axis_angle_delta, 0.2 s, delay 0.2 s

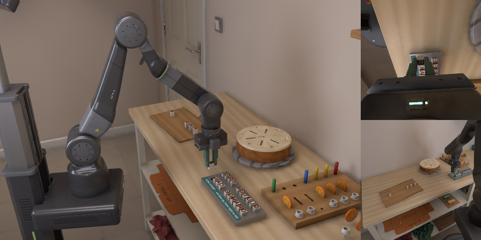R 510 -8 78, 0 1 -100, 96 29 0, 19. Base. Camera 340 -1179 802, 5 91 -42, 100 -7 -4

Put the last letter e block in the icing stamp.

position: 0.7 -2.4 -1.3; rotation: -0.31 0.17 -0.93 0.6; gripper: 1.2
